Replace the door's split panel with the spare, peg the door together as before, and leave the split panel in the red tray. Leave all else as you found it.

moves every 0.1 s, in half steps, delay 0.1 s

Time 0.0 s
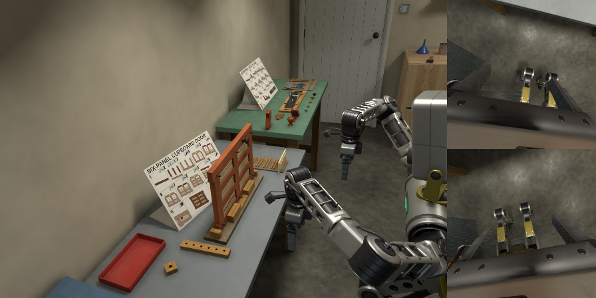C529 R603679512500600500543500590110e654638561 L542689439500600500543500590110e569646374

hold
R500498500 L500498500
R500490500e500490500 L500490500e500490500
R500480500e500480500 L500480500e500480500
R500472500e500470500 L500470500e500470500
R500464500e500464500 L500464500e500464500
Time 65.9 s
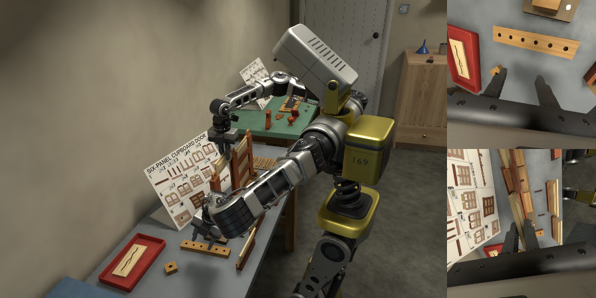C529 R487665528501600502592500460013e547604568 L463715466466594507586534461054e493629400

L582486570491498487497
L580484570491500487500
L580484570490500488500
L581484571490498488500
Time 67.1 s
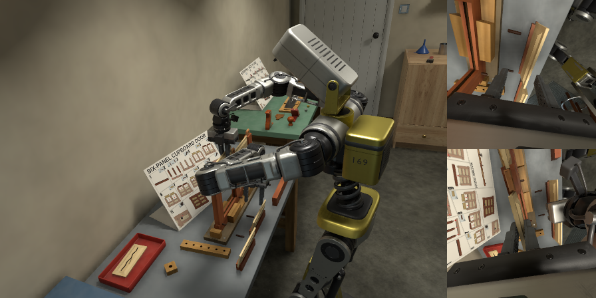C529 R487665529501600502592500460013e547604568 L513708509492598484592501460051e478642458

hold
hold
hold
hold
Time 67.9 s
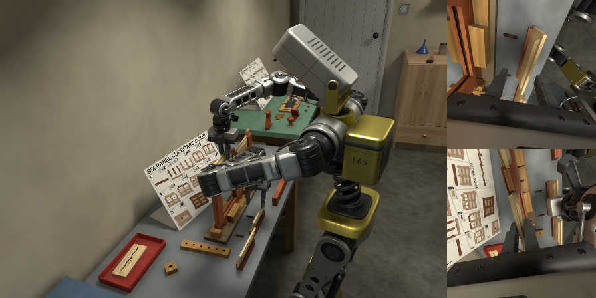C529 R487665528501600502592500460013e547604568 L514712510493598484592500460051e479645460

hold
hold
hold
hold
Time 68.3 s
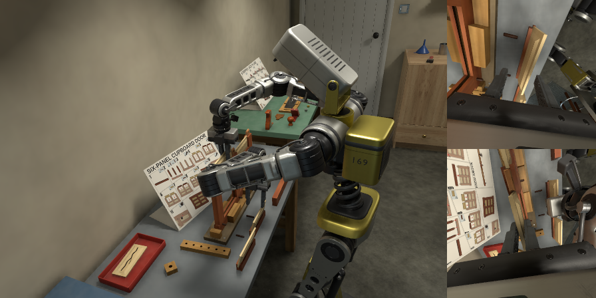C529 R487665528501600502592500460013e547604568 L514712510493598484592500460051e479645460

hold
hold
hold
hold
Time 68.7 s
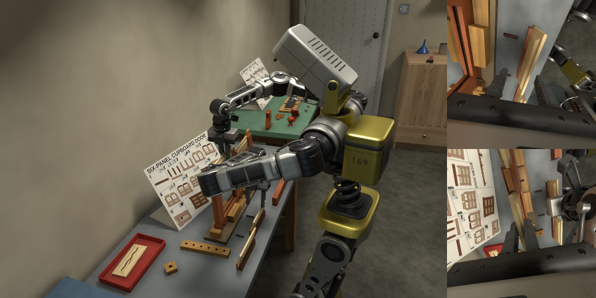C529 R487665528501600502592500460013e547604568 L514712510493598484592500460051e479644460

hold
hold
hold
hold
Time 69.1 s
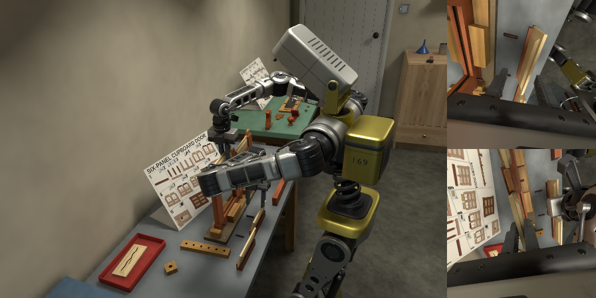C529 R487665528501600502592500460013e547604568 L514712510493598484592500460051e479645460

hold
hold
hold
hold
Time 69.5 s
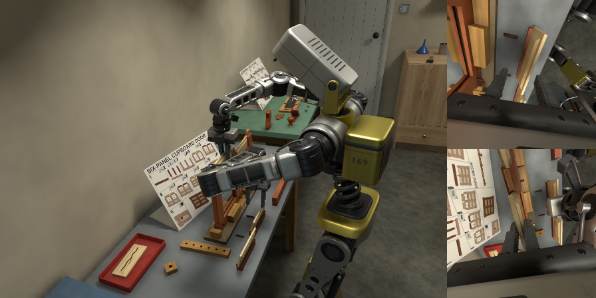C529 R487665528501600502592500460013e547604568 L514712510493598484592500460051e479645460

hold
hold
hold
hold
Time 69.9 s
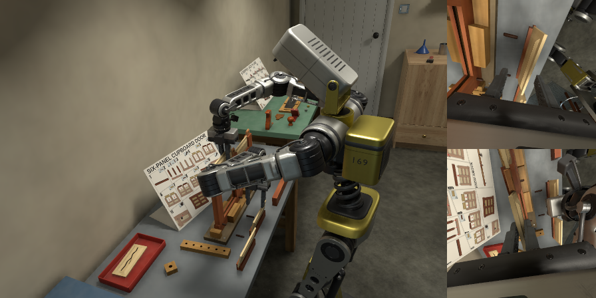C529 R487665528501600502592500460013e547604568 L514712510493598484592500460051e479645460

hold
hold
hold
hold
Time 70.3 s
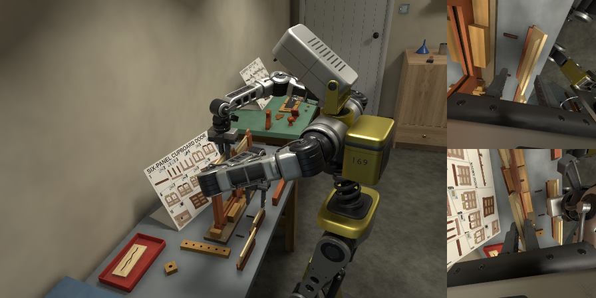C529 R487665528501600502592500460013e547604568 L514712510493598484592500460051e479645460

hold
hold
hold
hold
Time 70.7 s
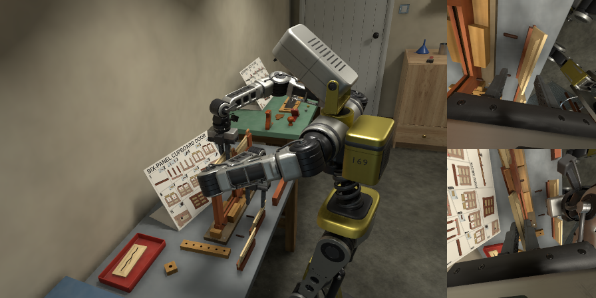C529 R487665528501600502592500460013e547604568 L514712510493598484592500460051e479645460

hold
hold
hold
hold
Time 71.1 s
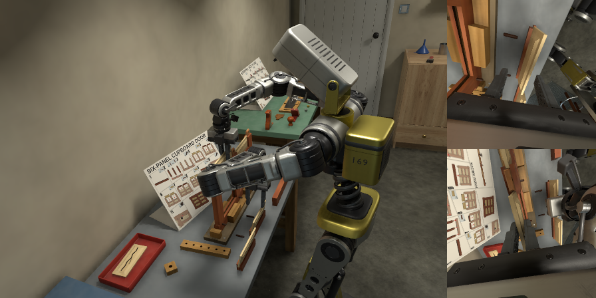C529 R487665528501600502592500460013e547604568 L514712510493598484592500460051e479645460

hold
hold
hold
hold
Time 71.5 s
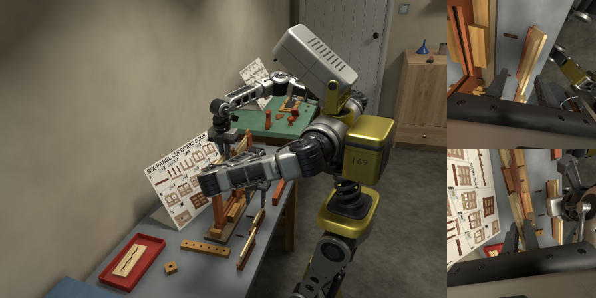C529 R487665528501600502592500460013e547604568 L514712510493598484592500460051e479645460

hold
hold
hold
hold
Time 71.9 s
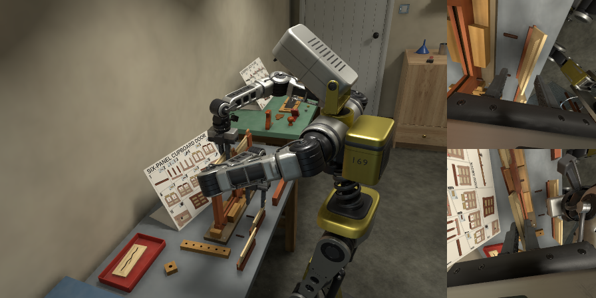C529 R487665528501600502592500460013e547604568 L514712510493598484592500460051e479645460

hold
hold
hold
hold
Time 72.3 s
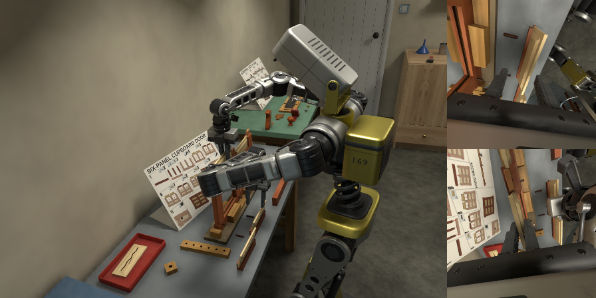C529 R487665528501600502592500460013e547604568 L514712510493598484592500460051e479645460

hold
hold
hold
hold
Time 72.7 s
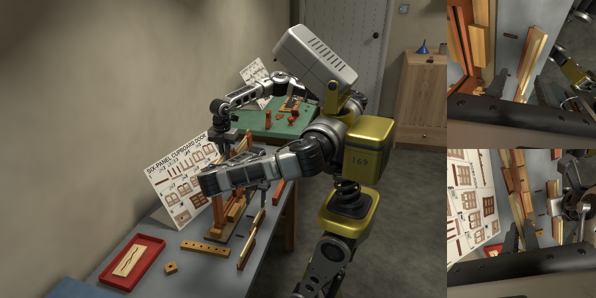C529 R487665528501600502592500460013e547604568 L514712510493598484592500460051e479645460

hold
hold
hold
hold
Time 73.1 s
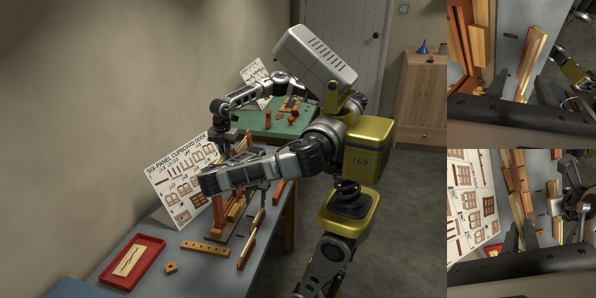C529 R487665528501600502592500460013e547604568 L514712510493598484592500460051e479645460

hold
hold
hold
hold
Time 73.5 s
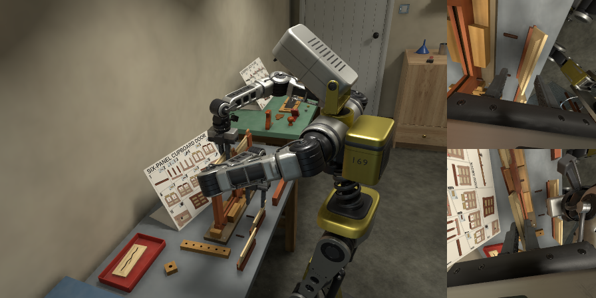C529 R487665528501600502592500460013e547604568 L514712510493598484592500460051e479645460

hold
hold
hold
hold
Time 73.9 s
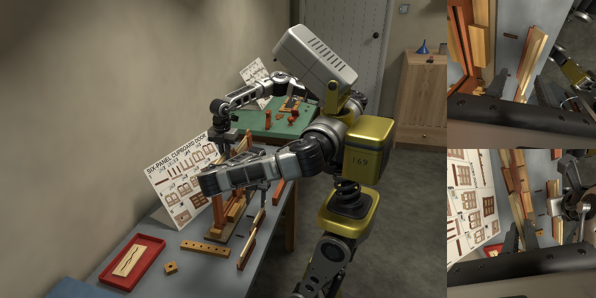C529 R487665528501600502592500460013e547604568 L514712510493598484592500460051e479645460

hold
hold
hold
hold
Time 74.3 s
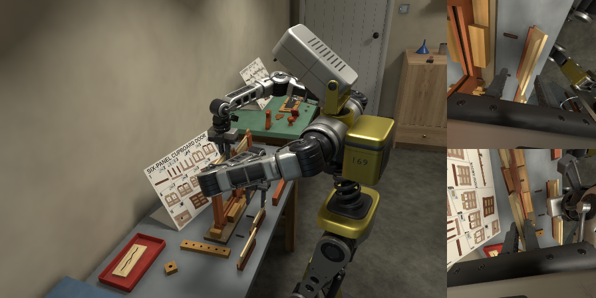C529 R487665528501600502592500460013e547604568 L514712510493598484592500460051e479645460

hold
hold
hold
hold
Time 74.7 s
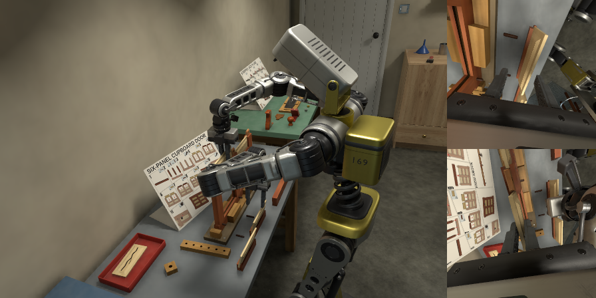C529 R487665528501600502592500460013e547604568 L514712510493598484592500460051e479645460

hold
R500522500
R500544500
R500558500
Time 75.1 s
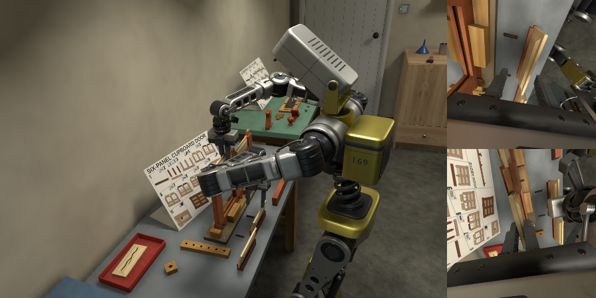C529 R487668528501600502592500460013e547605568 L514712510493598484592500460051e479644460

R500562500
R500572500499500498500
R500582500499500496500
R500586500498500494500
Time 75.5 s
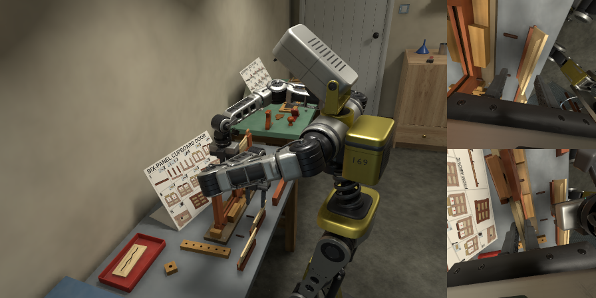C529 R487683528502600502592499460013e545613568 L514712510493598484592500460051e479644460

R502584499497500492500 L502504499
R502574499 L507522496500502500500
R502564499498500497500 L510542493500504500500
R502560499 L508556494502504499500
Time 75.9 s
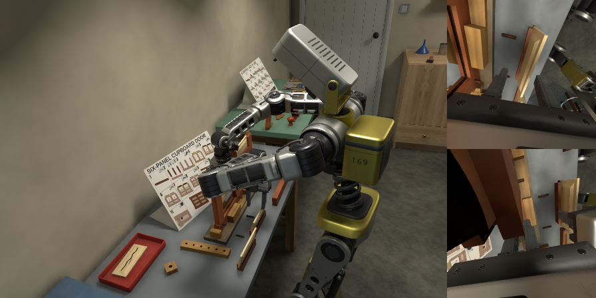C529 R487700528505600501592496460013e543623565 L515715509492598484591500459051e479646460

R503558501 L503564498
R502556499 L500564500
R502550499 L500558500500500500500
R502538499 L500544500
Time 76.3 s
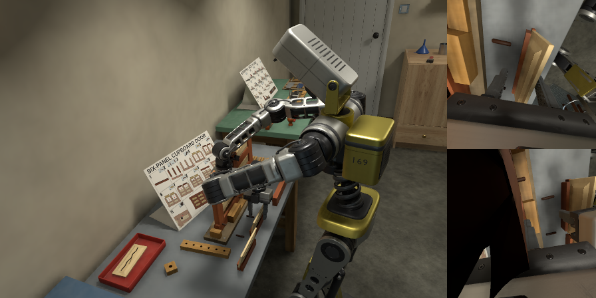C529 R487712528505600500592495460013e543631563 L515728509493599484591500458051e481652460

R503526501 L500528500
R502512499 L500514500
hold
L500500500
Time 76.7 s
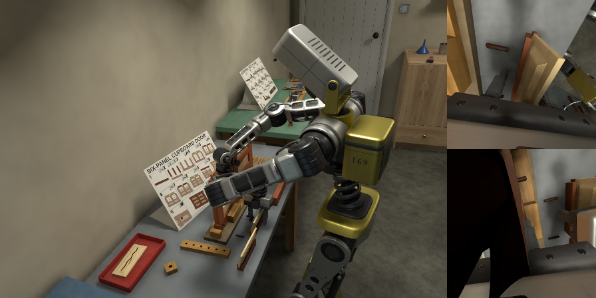C529 R487716529506600501592495460013e543635561 L515734509493599485591500458051e483655460

R502502499499500498518 L500500500500500500460
L500500500500500500460
L500500500500500500469
hold
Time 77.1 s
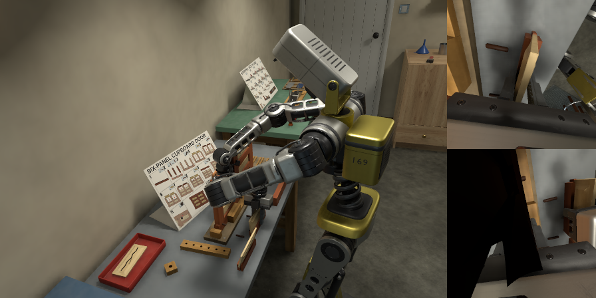C529 R488717528506600500592494460031e543635561 L515734509493599485591500458021e483656460

R499494498
R499478498
R500460500e499466510
R499448503
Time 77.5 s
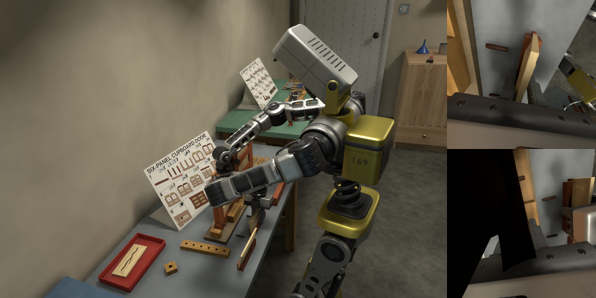C529 R487714528506600500592494460031e543634561 L515734509493599485591500458021e483656460

R501444502
R500442500
R500442500
R500438500501500502500
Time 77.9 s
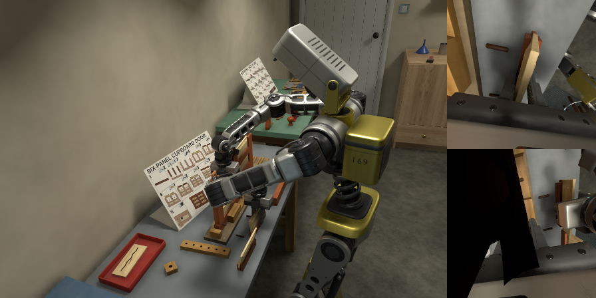C529 R487701528506600500592495460031e543626564 L515734509493599485591500458021e483655460

R500432500503500505500
R500422500503500508500
R500414500502500506500
R498410501502500503500
